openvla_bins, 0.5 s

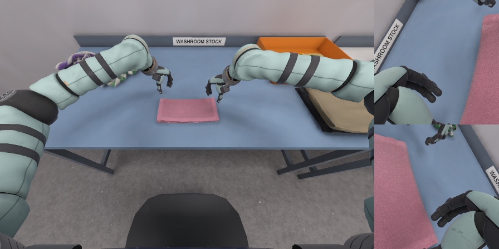R 113 -119 529, 5 60 80, -56 -64 52, 45, tips 12 11 104, 18 68 105, 3 68 105. L -98 -162 554, -4 60 80, -56 65 -52, 46, tips 13 -10 105, 18 -69 105, 4 -69 105. Base. Head 0 46. Camera 1274, 0 -52 -85

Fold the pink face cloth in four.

127 152 116 142 87 83 144 128 128 128 128 128 128 128 128 128 133 133 126 144 167 173 147 128 128 128 128 128 128 128 128 128 128 128 128 128 128
